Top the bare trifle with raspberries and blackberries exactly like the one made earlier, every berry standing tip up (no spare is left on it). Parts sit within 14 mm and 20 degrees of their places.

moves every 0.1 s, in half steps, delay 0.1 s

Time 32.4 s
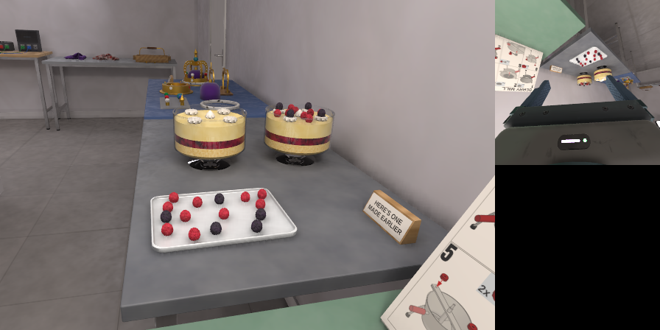C522 R454513286533565568410500543110e373449303

hold
B501500503
B503500510
B506500522
B509500535
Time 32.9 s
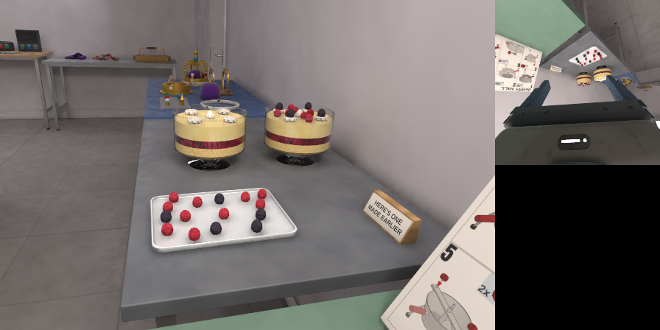C522 R455513288532565569409500542110e374449304

B512501546
R500500504 B515501555
B517501563
B519501570
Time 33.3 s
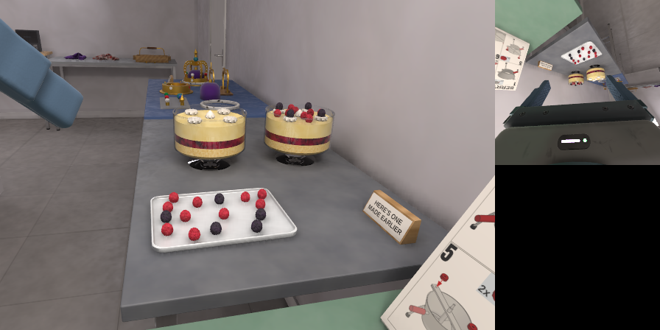C522 R462513304522565573404500529110e379449308

B521502577
B522502582
R502500502 B523502585
B524502585
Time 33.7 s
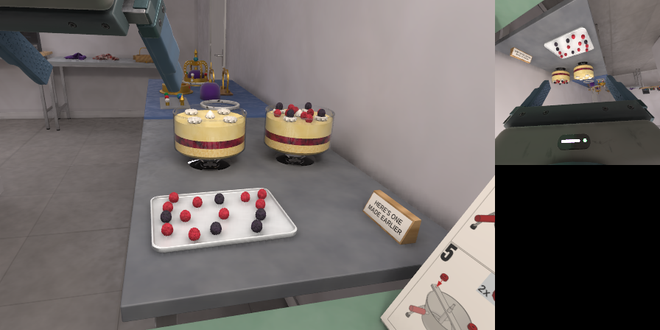C522 R469513333506565576400500508110e386449318

B524502586
B523502585
B522502582
B521502577
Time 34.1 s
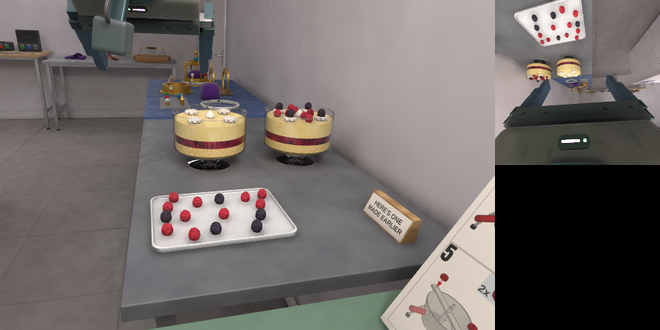C522 R470513365488565575401500484110e393449331

B519502570
B517501563
B515501554
R500500498 B513501545
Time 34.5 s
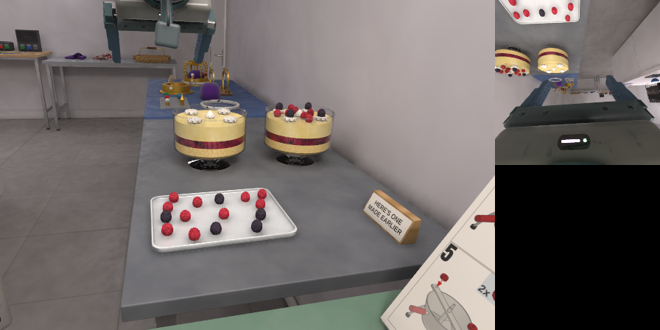C522 R464513390474565571406500465110e396449343

B510501535
B507501524
B503501513
R502500496
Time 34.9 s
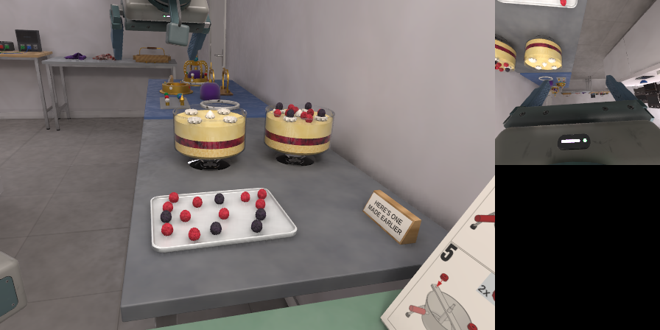C522 R460513402467565568410500457110e397449350

hold
hold
hold
hold
R500506500
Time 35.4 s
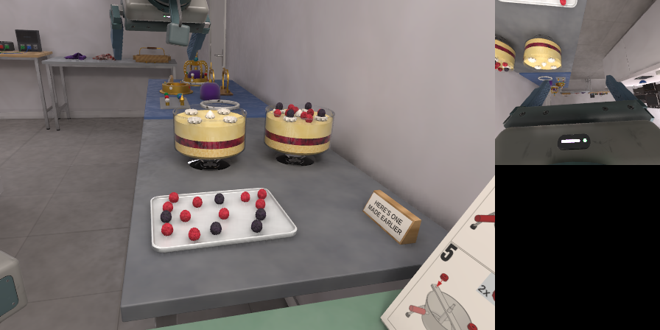C522 R460513402467565568410500457110e397449350

R500520500e500518500
R500536500e500536500
R500550500e500548500
R500552500e502546500
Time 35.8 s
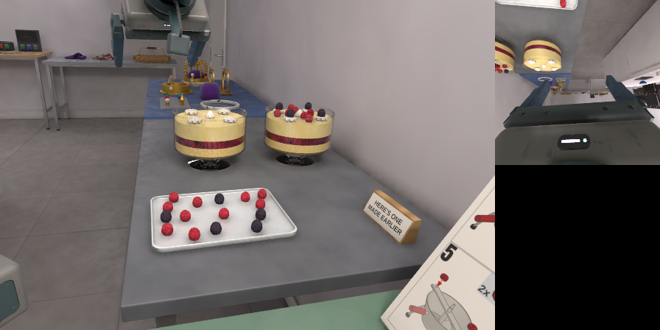C522 R460517402467565568410500457110e397452350

R500550500e502544500
R500540500e498544500
R500526500e496538498
hold
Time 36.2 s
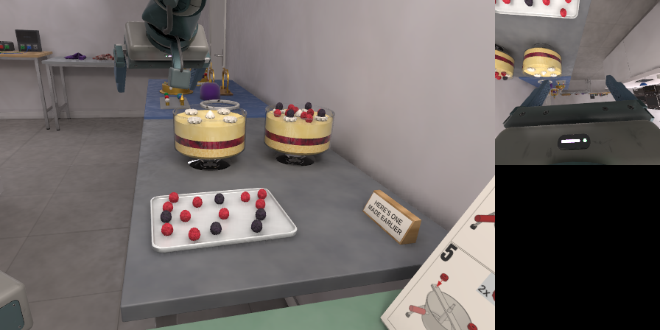C522 R460527402467565568410500457110e397461350

hold
hold
hold
hold
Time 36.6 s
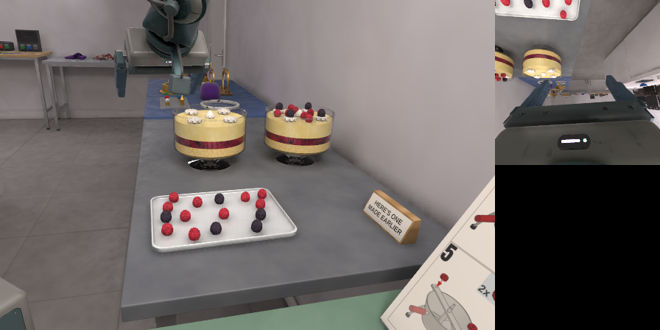C522 R460528402467565568410500456110e397464350

hold
R496498502499494494500
R485494510496480482500
R472486519492460463500
R460476526490440443500
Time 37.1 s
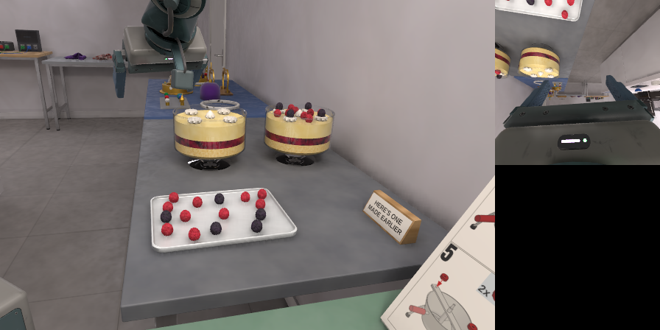C522 R459527403467569565414507449110e396463350

R453466529489420427500
R451452531488404415500
R453438531487394409500
R459424530487392407500e432498463
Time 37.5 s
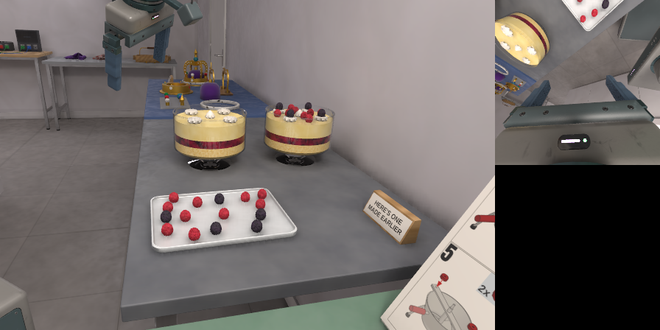C522 R450520409478588542468534411110e385462348

R463414528487394409500e441502454
R468408525488402415500e449504449
R472410519489416427500e457506454
R475422515490436443500e470506461
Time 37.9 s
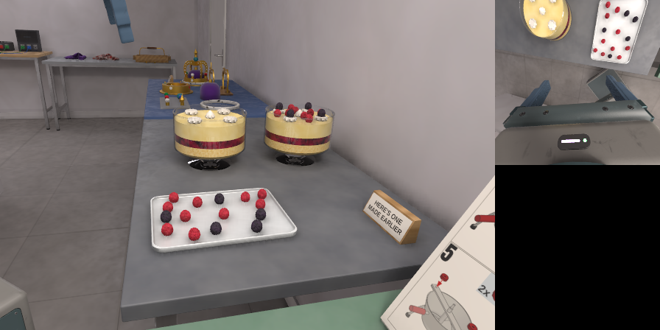C522 R442502414512595529552519417110e372462340

R483446510492456461500
R493472507496478478500
R498490502499492492500
hold
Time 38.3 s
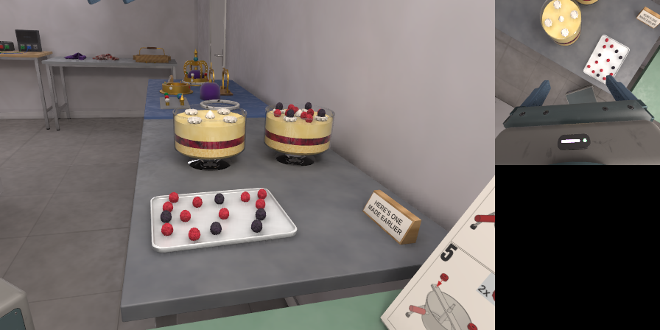C522 R439493416527591530575500434110e368463335

hold
hold
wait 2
R528522499500502500460
R554544499500504500460
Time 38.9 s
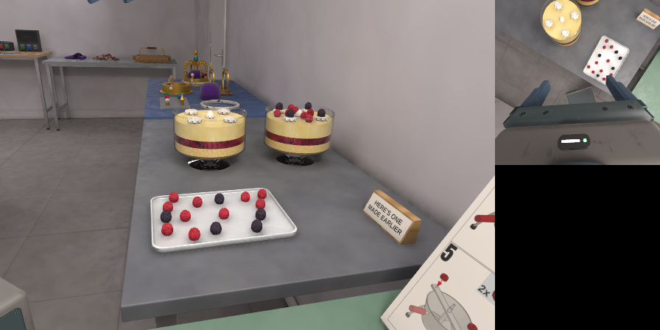C522 R439493416527591531575500434110e368463334

R568574497500506502460
R560592496500508500460
R550604495500510500500
R546608497498510500500
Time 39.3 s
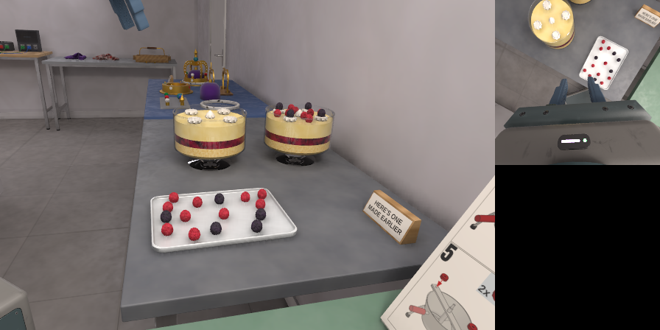C522 R451506415527591530573501431030e371462338

R544610498498510500500
R540610498500510500500
R538610496500510500500
R536610496500512500500
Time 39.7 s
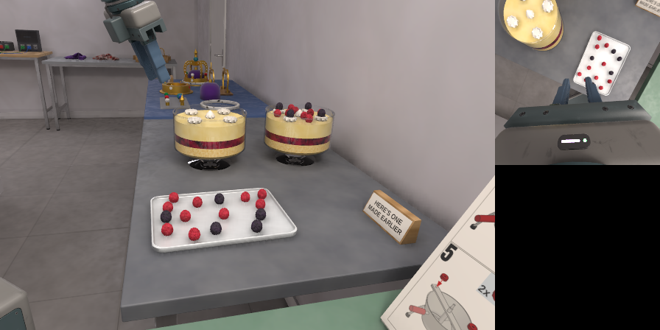C522 R459528415529592527568500426030e376462343

R536610496500512500500
R536610496500510500500
R536610496500510500500
R536612498498510500500
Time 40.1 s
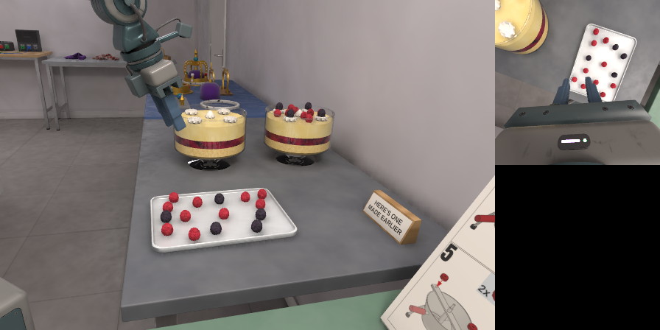C522 R467550414531592525562500422030e384462350

R534608497500510500500
R534600497500508500500
R530584497
R524564500
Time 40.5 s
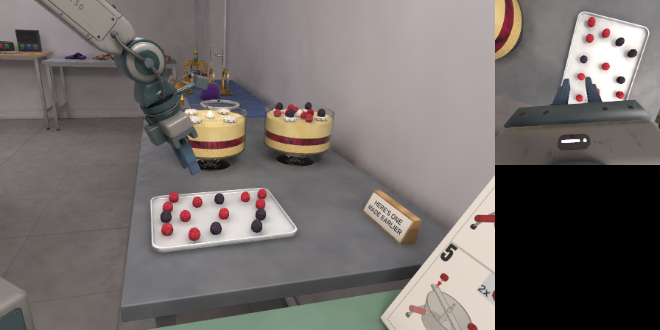C522 R474572414532592522557500418030e397465361

R514536501
hold
hold
hold
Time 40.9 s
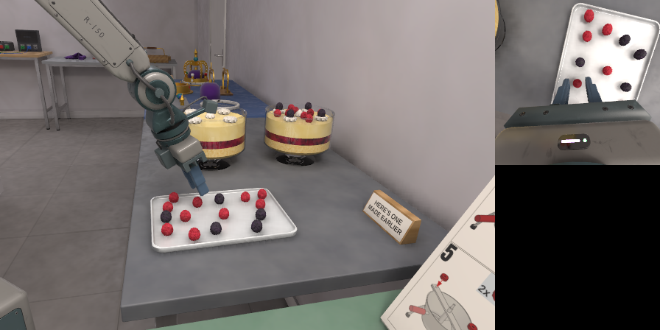C522 R477581414532592522556500417030e403467366

hold
R498516500
R498534502
R498540502
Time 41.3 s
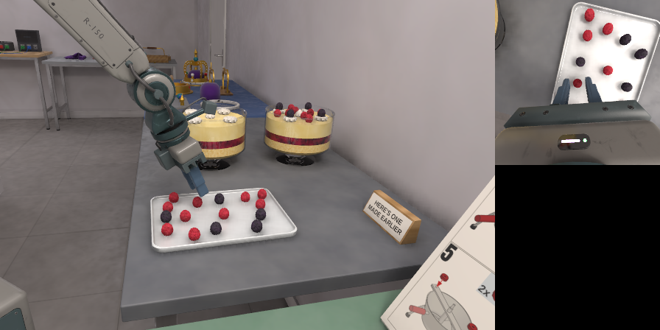C522 R477582414532592522556500417030e404468366

R498534500
R498520500
R500512500
R502506500
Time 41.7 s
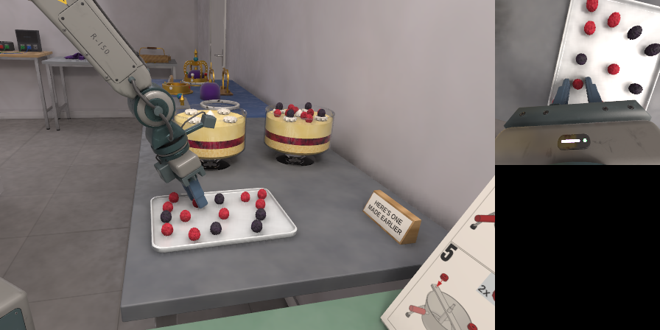C522 R477588414532592522556500417030e407469369

hold
hold
R500498500500500500493
hold
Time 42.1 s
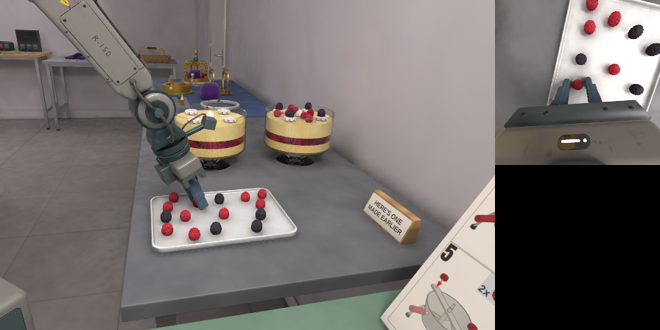C522 R477589414532592522556500417030e408470369

R500500500
hold
hold
hold
R500500500500500500497
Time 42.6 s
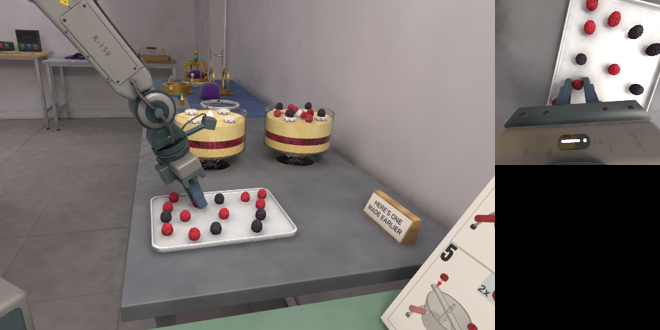C522 R477589414532592522556500417023e408470369

R500500500500500500496
hold
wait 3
R500474504
R501444512500502500500
